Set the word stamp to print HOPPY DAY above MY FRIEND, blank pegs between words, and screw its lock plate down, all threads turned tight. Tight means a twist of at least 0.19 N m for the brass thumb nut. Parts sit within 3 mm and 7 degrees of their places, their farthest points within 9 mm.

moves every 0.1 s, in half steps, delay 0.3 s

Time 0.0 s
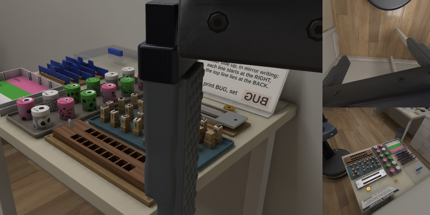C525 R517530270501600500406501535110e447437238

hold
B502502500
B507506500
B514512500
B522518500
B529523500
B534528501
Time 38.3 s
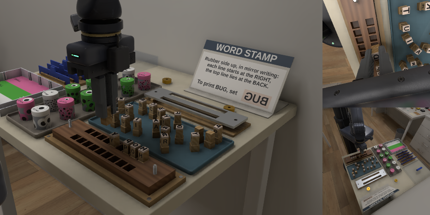C525 R476569386500600500562500578012e435441358

hold
R500514500
R499528498
R499530498
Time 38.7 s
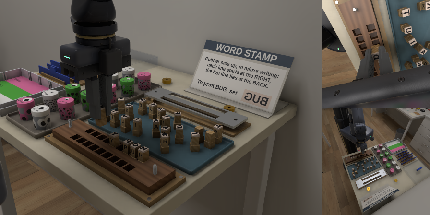C525 R475569386500600500568500574012e435441358

R499522498
R500514500
R500508500
R500510500
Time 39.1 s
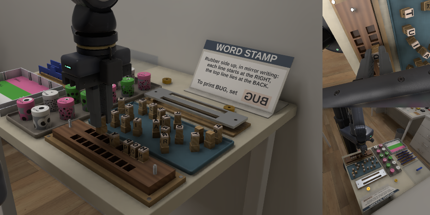C525 R475574386500600500568500574012e439443361

R499512498
R500514500
R500512500
R500508500
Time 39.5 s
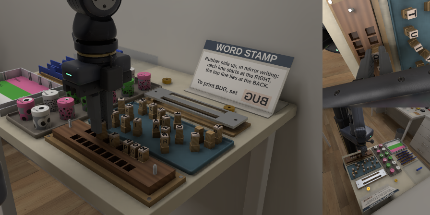C525 R475577386500600500568500574012e441444362

hold
hold
R500500500500500500506
hold
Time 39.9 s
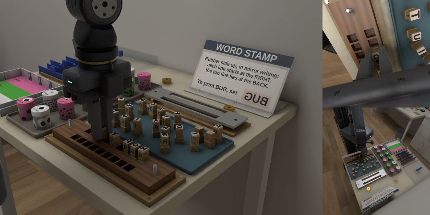C525 R475579386500600500568500574012e443445364

hold
hold
R499486498
R499464498
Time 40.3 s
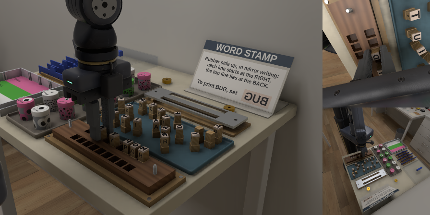C525 R475580386500600500568500574018e443446364

R505456502500494500500
R514466507500484500500
R531482514500462500500
R554494526500434500500
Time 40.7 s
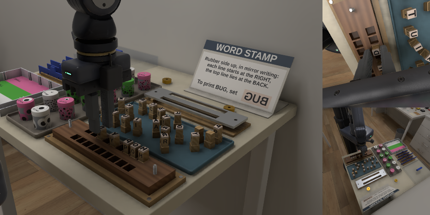C525 R475575386500600500567500574018e440444362

R569500534500414500500
R578500539500404500500
R578502539502404499500
R574504536502408499500
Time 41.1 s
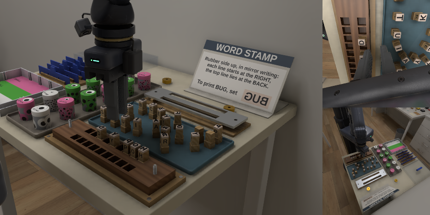C525 R484571390500600500535500594018e441444362

R560508530500424500500
R540512519500450500500
R519510509502474499500
R505504502
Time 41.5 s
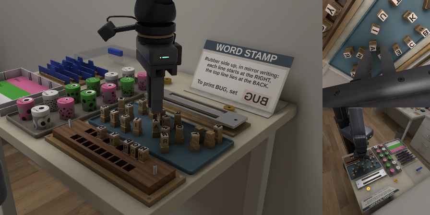C525 R500572399500600500466500594018e451450367

hold
hold
hold
hold
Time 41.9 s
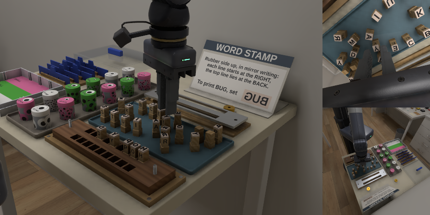C525 R504574401500600500450500587018e455453370

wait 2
R497514499
R497530499
R500532500
R500526500
R499514498
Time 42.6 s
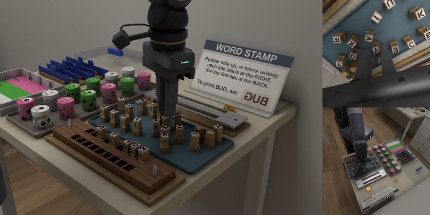C525 R504576401500600500450500587018e456454370

hold
hold
hold
R500500500500502500491
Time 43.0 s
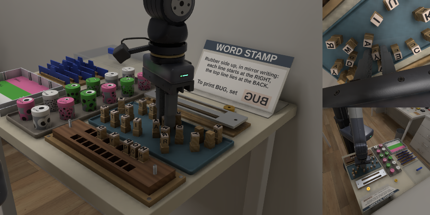C525 R504581401500600500450500587018e459456372

hold
hold
hold
R499494498
R499468498
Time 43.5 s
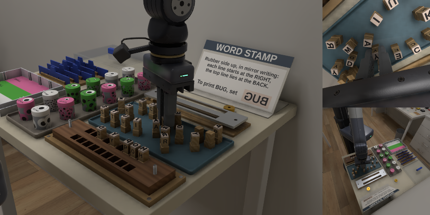C525 R504581401500600500451500587012e459456372

R497442499500498500500
R488442499500496500500
R475454494500494500500
R448474487500488500500
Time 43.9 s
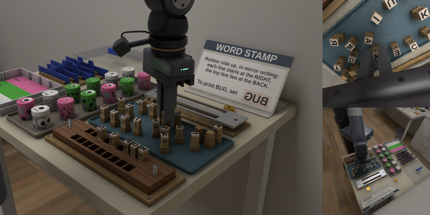C525 R504576401500600500451500587011e457455371

R420488480500482500500
R408496476500478500500
R405498476498476501500
R405500476498476501500
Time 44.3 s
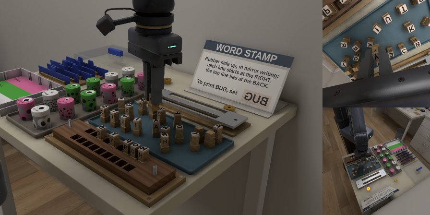C525 R495568399500600500445500583011e449448366

R412502477501478502500
R437506483501484502500
R465508490500492500500
R486506498500496500500
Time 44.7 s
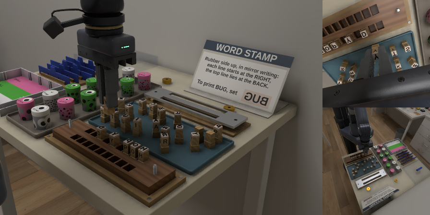C525 R475568394501600500431501572011e436442362

hold
hold
hold
hold
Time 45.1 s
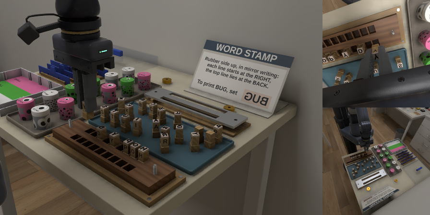C525 R468569392501600500426500567011e432441360

hold
R502500499
hold
hold
R500500500
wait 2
R500516500
R499530498
R499528498
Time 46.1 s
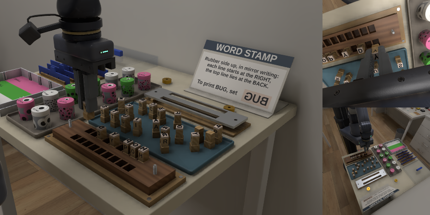C525 R468569392500600500426500568011e432441360

R500520500
R500514500
R500510500
R499508498
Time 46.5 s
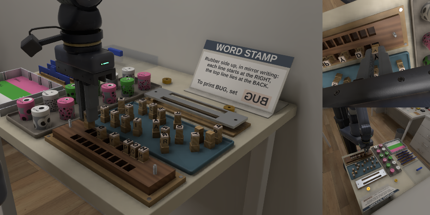C525 R468574392500600500426500568011e435443363

R499512498
R502514499
R502512499
R500506500
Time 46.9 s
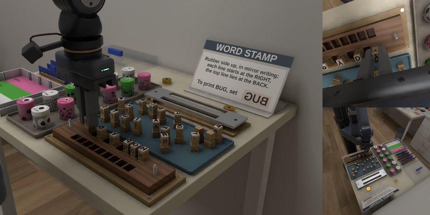C525 R468577392500600500426500568011e437444365

hold
R499500498
hold
hold
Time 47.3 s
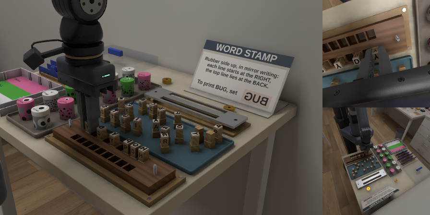C525 R468579392500600500426500568011e440445367

hold
R500500500500500500508
hold
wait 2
R500488500
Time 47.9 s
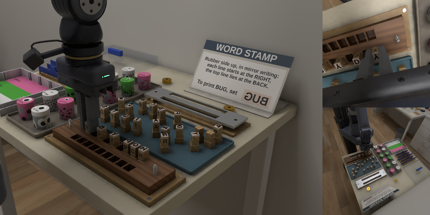C525 R468579392500600500426500568016e440445367

R500466500
R506458499500506500500
R521466502500516500500
R549482506500534500500
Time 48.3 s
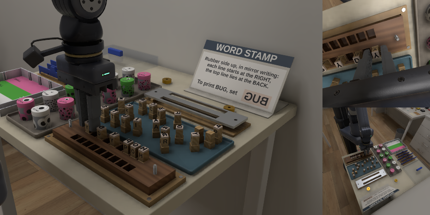C525 R468577392500600500426500568019e439445366

R580492511500556500500
R601500513498570501500
R610502513500574500500
R591508511500562500500
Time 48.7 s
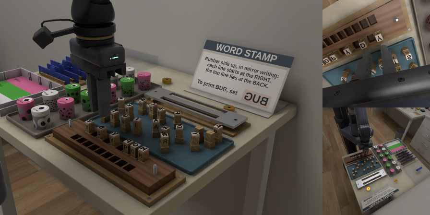C525 R476571393500600500441500581019e437443362

R561514507500542500500
R530514504499522498500
R510506502
hold
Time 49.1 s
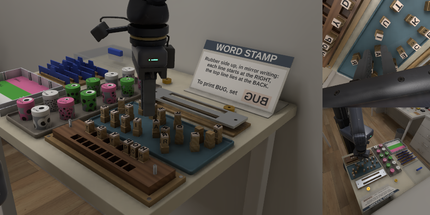C525 R497572396499600500487500599019e449449366

hold
hold
hold
hold
R497498499
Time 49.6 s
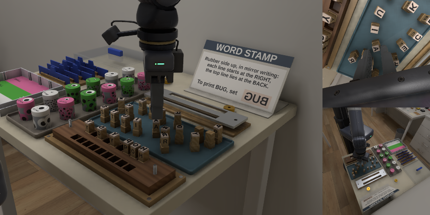C525 R499574396500600499493501600019e453451367

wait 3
R499514498
R499530498500502500500
R499532498
R500526500
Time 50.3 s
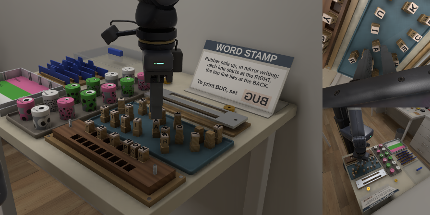C525 R499574396500600500492500600019e452451367

R500514500
hold
hold
R499498498500500500490
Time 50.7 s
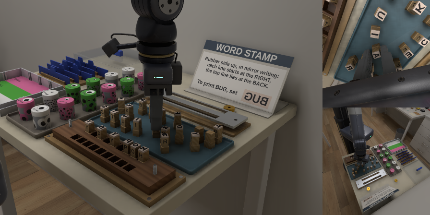C525 R499580396500600499493501600019e456454369

hold
hold
hold
R498494501
R498470501502500499497
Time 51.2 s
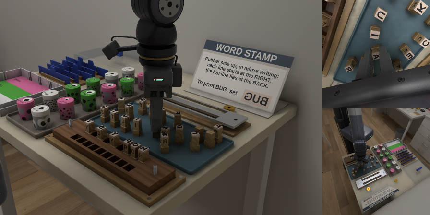C525 R499581396500600499493501600013e456454370

R497444499502502499497
R489440494500510500497
R472454493500522500497
R442474485500548500497
